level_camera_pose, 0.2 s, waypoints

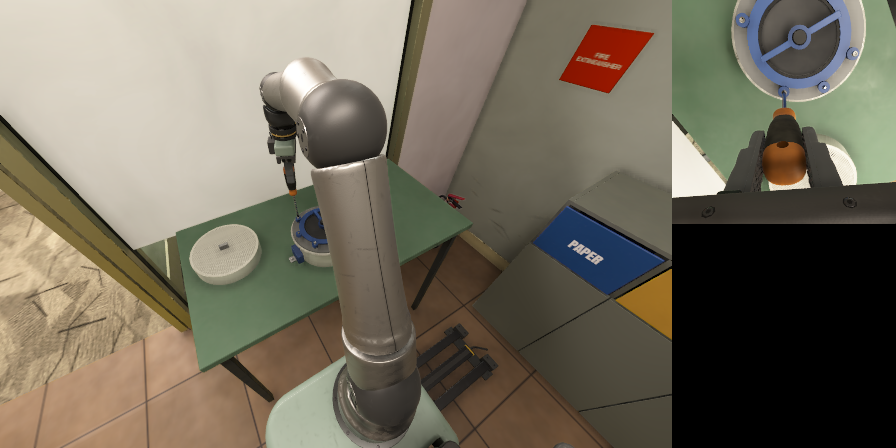R -131 424 594, 0 100 0, 10 0 -100, 31. Base. Camera 723, 0 73 68, 100 0 0
R467606398500600500510500400031 B500500500

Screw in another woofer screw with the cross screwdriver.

R467607399500600500460500408022
